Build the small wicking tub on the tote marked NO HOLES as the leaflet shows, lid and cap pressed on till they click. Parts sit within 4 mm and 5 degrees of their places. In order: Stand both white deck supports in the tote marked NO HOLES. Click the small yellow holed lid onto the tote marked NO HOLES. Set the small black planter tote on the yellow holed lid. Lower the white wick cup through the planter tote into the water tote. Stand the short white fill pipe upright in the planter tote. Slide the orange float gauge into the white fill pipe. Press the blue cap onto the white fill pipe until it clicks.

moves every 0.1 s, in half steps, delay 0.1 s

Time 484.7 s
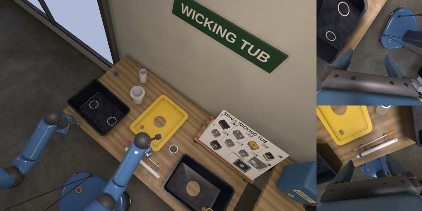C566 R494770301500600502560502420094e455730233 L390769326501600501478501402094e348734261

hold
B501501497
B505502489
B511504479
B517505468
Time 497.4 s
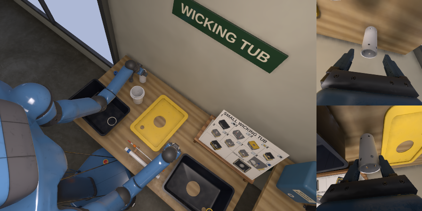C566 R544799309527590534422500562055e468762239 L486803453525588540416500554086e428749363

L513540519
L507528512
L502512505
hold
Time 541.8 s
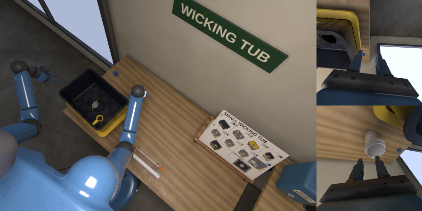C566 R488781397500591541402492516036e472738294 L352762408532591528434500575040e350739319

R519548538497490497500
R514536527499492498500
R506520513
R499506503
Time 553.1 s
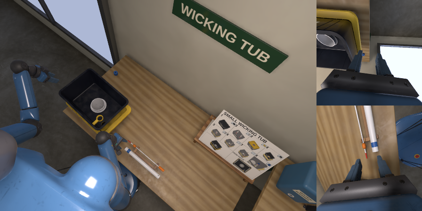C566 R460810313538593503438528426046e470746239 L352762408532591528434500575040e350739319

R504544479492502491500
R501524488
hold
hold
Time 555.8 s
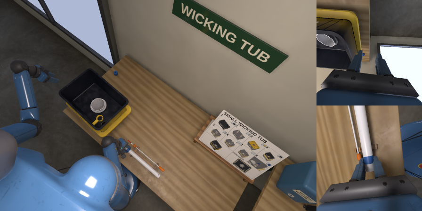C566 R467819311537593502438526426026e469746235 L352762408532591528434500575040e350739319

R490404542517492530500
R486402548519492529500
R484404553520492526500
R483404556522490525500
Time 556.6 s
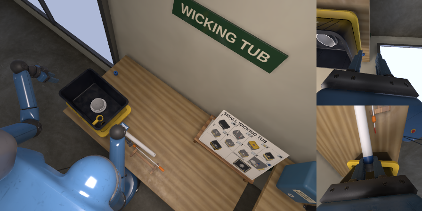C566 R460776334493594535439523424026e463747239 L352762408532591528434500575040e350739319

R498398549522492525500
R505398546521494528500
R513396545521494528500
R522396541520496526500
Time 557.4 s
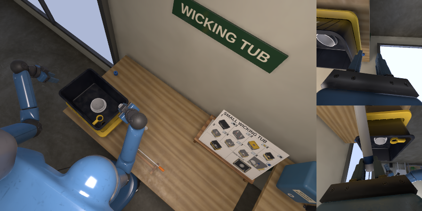C566 R465730352453567558436520426026e470746269 L352762408532591528434500575040e350739319

R488390518512490527500
R466392508509488526500
R447400499507486525500
R429412492504484520500
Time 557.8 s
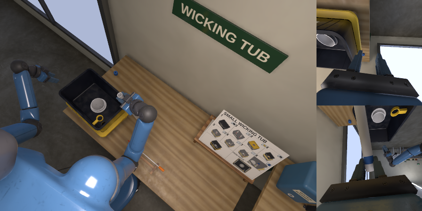C566 R460703355435549558439511422026e478742283 L353762408532591528434500575040e350739319

R417422486503482516500
R410432483500482515500
R404444481500482515500
R406466480499482513500
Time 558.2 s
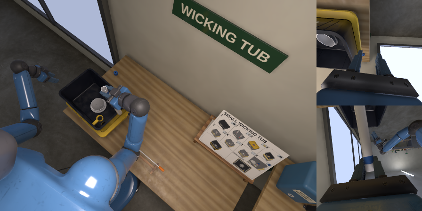C566 R443689352423541550448505415026e476738293 L352762408532591528434500575040e350739319

R415490481499482512500
R436524484500486509500
R460550489499492507500
R481554495
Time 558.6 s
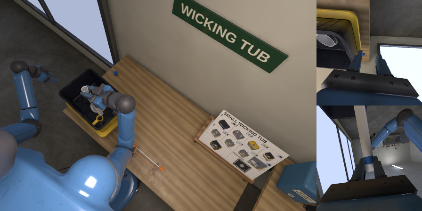C566 R426690349415535540458501409026e469742287 L352762408532591528434500575040e350739319

R495542498500498500500
R499524498
R500508500
hold
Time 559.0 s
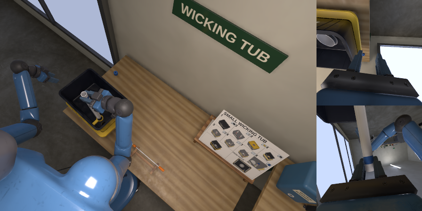C566 R424698348414534538459500409026e468744281 L353762407532591528434500575040e350739319

hold
R502514499
R502532499
R501540497
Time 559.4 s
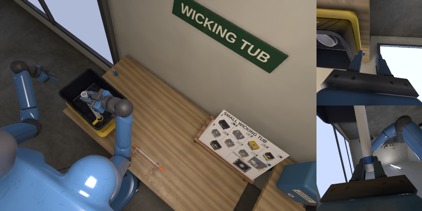C566 R424700348414534539459500409026e467745278 L352762408532591528434500575040e350739319

R499544498
R500556500
R500568500
R500580500
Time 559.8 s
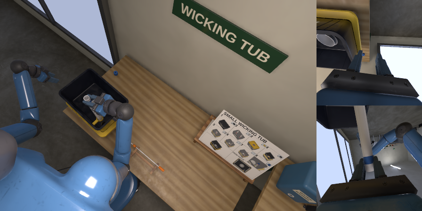C566 R424712348414534538459500409026e465747267 L352762408532591528434500575040e350739319

R500584500
R501574497
R501564497
R500560500
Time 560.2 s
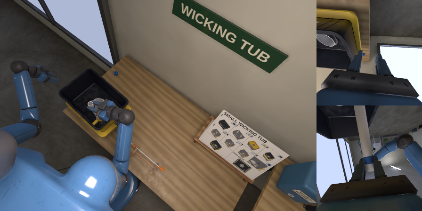C566 R424729348414534539459500409026e464748256 L352762408532591528434500575040e350739319

R500560500
R500568500
R500578500
R501582497
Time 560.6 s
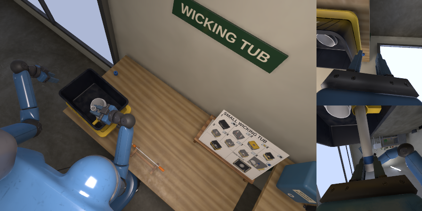C566 R424744349414534538459500409026e463748250 L352762408532591528434500575040e350739319

R501578497
R502566499
R500550500
R500538500
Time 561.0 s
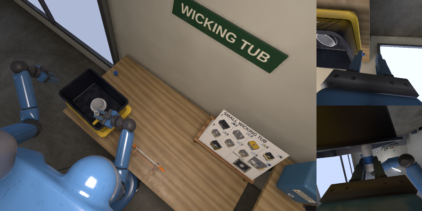C566 R424760348414534539459500409026e462748247 L352762408532591528434500575040e350739319

R500528500500500500520
R500514500
hold
hold
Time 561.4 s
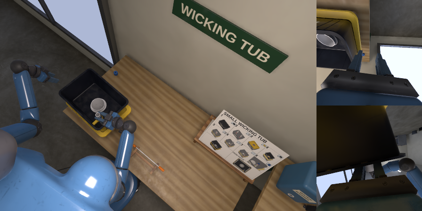C566 R424765348414534539459500409026e462748247 L352762407532591528434500575040e350739319

hold
R500500500
hold
hold
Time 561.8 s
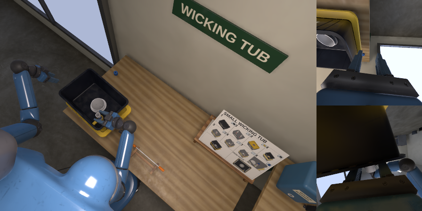C566 R424766348414534539459500409046e462748247 L352762408532591528434500575040e350739319

hold
hold
hold
hold
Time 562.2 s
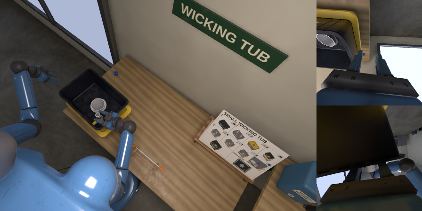C566 R424765348414534539459500409046e462748247 L352762408532591528434500575040e350739319

hold
hold
hold
R500478500
R502454499499500498474
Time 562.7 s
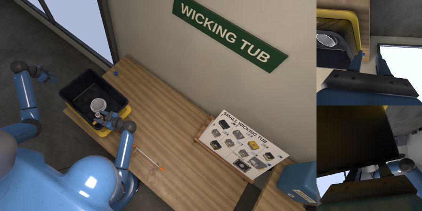C566 R424765348414534539459500409046e462748247 L352762408532591528434500575040e350739319

R505432498497502493500
R511420495493504488500
R520432491487504481500
R529454487484506474500
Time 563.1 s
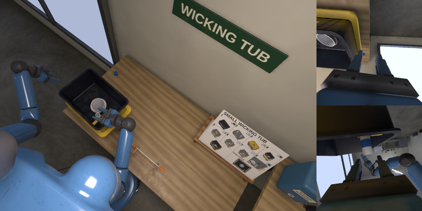C566 R426750347418542539457499410039e463748250 L352762408532591528434500575040e350739319

R537486479483506470500
R543514473480506469500
R546538466480506469500
R551554462480504469500
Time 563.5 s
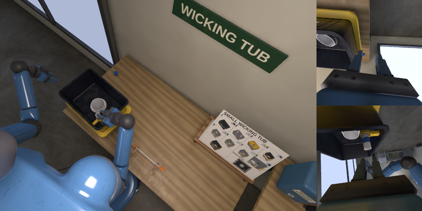C566 R436750342434567534452497413020e463748251 L352762408532591528434500575040e350739319

R550566460480504469500
R550574465482506469500
R547584468482506469500
R543592474480506469500
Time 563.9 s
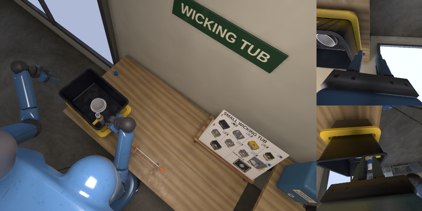C566 R447767334453585525447496415020e462747246 L352762408532591528434500575040e350739319

R541598480479506468500
R538600483481506467500
R536600487482506469500
R534598487482506469500
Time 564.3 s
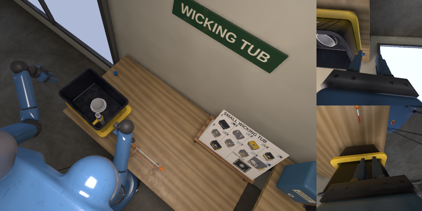C566 R456789330476596513442497418020e462747244 L352762408532591528434500575040e350739319

R534598487482506469500
R533594490483504470500
R527582492484504474500
R523568492486504478500
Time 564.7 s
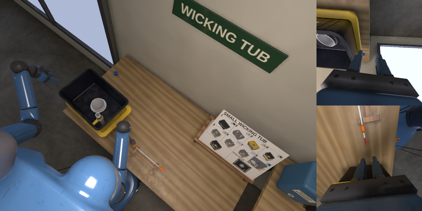C566 R462808328495600502439498420020e463748247 L352762408532591528434500575040e350739319

R519554494490504482500
R515542495492502486500
R507522497
R502506499499502498500
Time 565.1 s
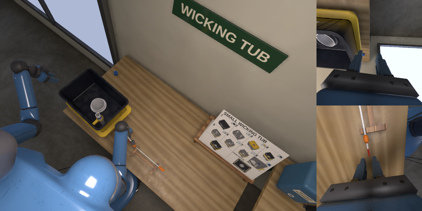C566 R466819326508599493438500422020e463748251 L352762408532591528434500575040e350739319

hold
hold
R501516497
R503536497
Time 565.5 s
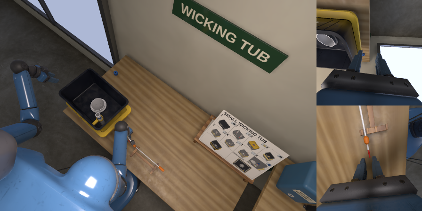C566 R466820326508599494437500422020e463748251 L352762408532591528434500575040e350739319

R504548498
R504552498
R503544497
R503530497
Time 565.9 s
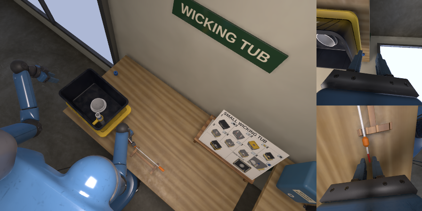C566 R467832326508599493437500422020e463748254 L352762408532591528434500575040e350739319

R502516499
hold
hold
R499500498500500500480
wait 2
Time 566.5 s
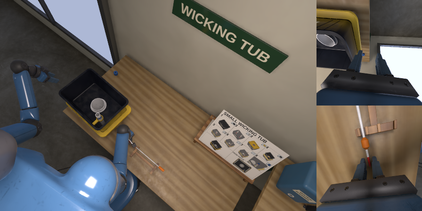C566 R467834325508599494437500422020e463748254 L352762408532591528434500575040e350739319

hold
hold
hold
hold
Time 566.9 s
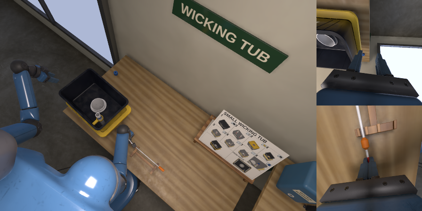C566 R467834325508599494437500422005e463748254 L352762408532591528434500575040e350739319

hold
R500478500
R500456500
R501434502504500500500
R501416502508500499500
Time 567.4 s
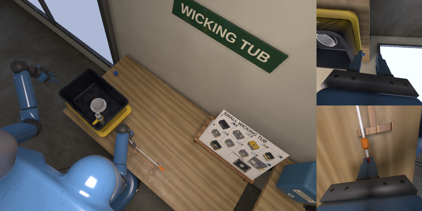C566 R467825326508600495437501422005e463748251 L352762408532591528434500575040e350739319

R501406502511500500500
R502402504513498501500
R502398504513498501500
R500398504513500499500
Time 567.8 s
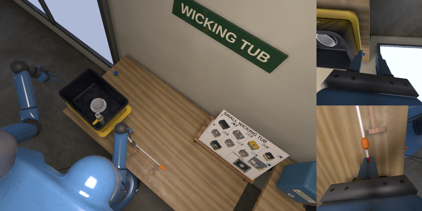C566 R468806326508600504438508422005e463747243 L352762408532591528434500575040e350739319

R501400506515500500500
R501400506519500498500
R500398504522500499500
R498400505522498499500
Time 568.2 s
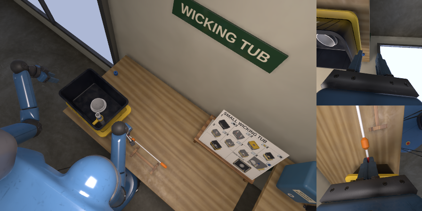C566 R468781327508598519438520424005e463747240 L352762408532591528434500575040e350739319

R500410504521500497500
R500422504519502498500
R500442504514502498500
R502462504510500498500
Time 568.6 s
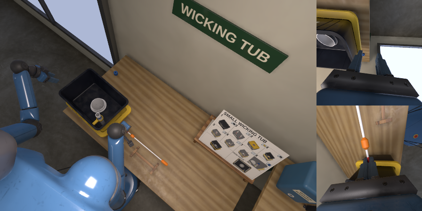C566 R467765328509595531438530428005e464747239 L352762408532591528434500575040e350739319

R502480504
hold
hold
hold
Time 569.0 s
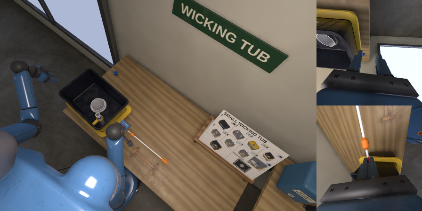C566 R468761329510593534438533429005e464747239 L352762408532591528434500575040e350739319

B500502499
B500505496
B499510491
B499515487
B498520483
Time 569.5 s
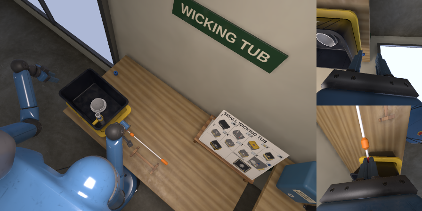C566 R466762328511593534436533430005e460747239 L353762409532591527436500577040e348739321

R496498500 B498525478
B498530473
B498534470
B497537467
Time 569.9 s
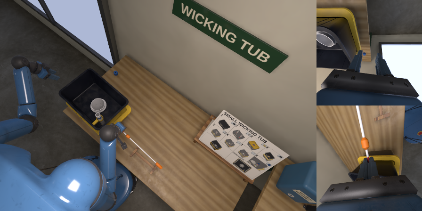C566 R459761325513593533431533436005e446747237 L353762416535591524442500581040e341739328

B497541463
B498544460
B498547458
B497550456
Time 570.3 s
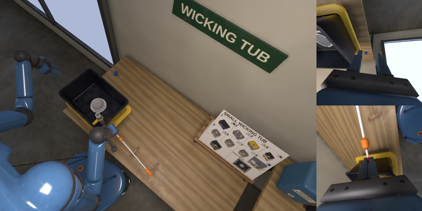C566 R449761322517593531424533444005e425747236 L355762425537591520452500588040e332739339

B497552454
B498553452
B498555451
B497556450
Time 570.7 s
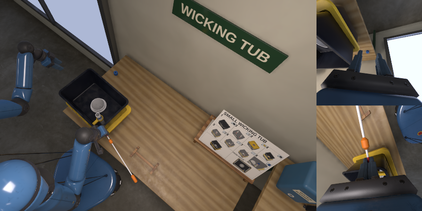C566 R438761320521593529417533455005e400747239 L357762434540591515464500593040e323739355

B497556450
B497555451
B497555451
B497554452
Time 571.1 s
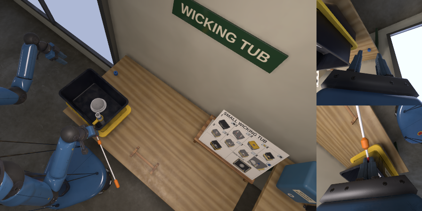C566 R423761320526593524411533470005e375747245 L363762447542591508481500598040e316739371

B498552453
B498550455
B497547458
B497544461
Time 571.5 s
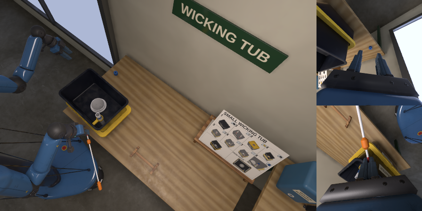C566 R412761322529593521407533481005e353747255 L369762455542591503493500600040e313739388

B497541463
B498538466
B498533470
B498529474
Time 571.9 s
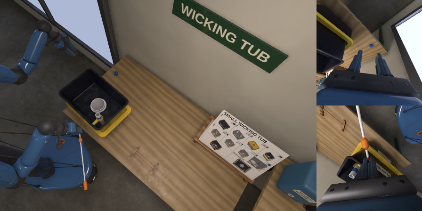C566 R402761325531593517406533492005e337747264 L375762462542591497505500600040e311739400

B498525478
B498520482
B499515486
B499510491
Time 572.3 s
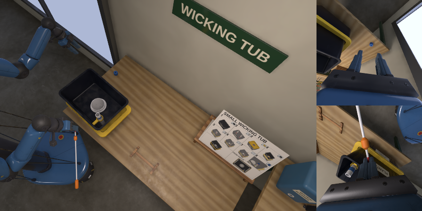C566 R397761327532593515406533498005e329747269 L378762465542591495511500599040e311739407

B499505496
hold
hold
R518484507508498499500
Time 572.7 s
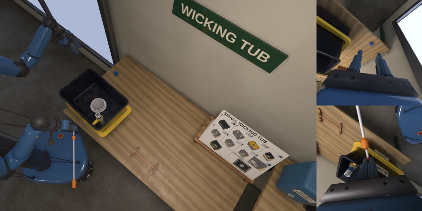C566 R397761327532593515405533499005e328747270 L379762465542591495512500599040e311739408

R537468519517496499500
R550454528522494499500
R559440535527492497500
R562428536531492497500
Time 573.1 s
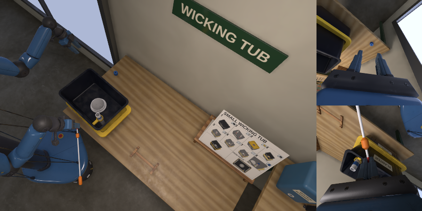C566 R407752333532589532406534500005e336748278 L379762465542591495512500599040e311739408

R561418534534494498500
R556410532537494499500
R547406532537494499500
R537400530537494499500
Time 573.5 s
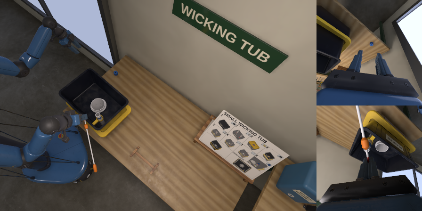C566 R418735339531579554406534504005e352747286 L379762465542591495512500599040e311739408

R531394526535494500500
R522390521535496500500
R517390519534496503500
R514390516530496504500
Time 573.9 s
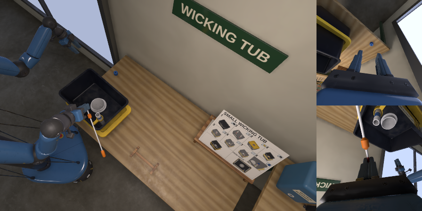C566 R424711345528562574406532509005e369742289 L379762465542591495512500599040e311739408

R510390513529494507500
R505388511527494508500
R501388508524492509500
R499390507520492511500
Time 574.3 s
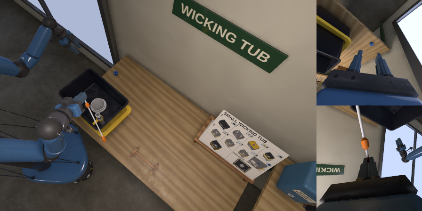C566 R426686347522546586404525511005e388733291 L379762465542591495512500599040e311739408

R497390503519492513500
R495390502519490513500
R495390504518490512500
R498390505518494512500
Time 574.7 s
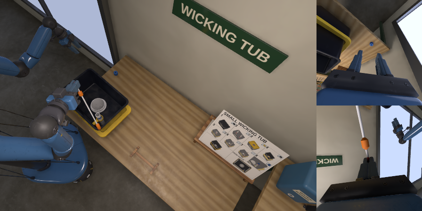C566 R425659348510534594401512506005e405718291 L379762465542591495512500599040e311739408

R500388504519496509500
R501390506519496509500
R501392506519496509500
R502404505518498507500
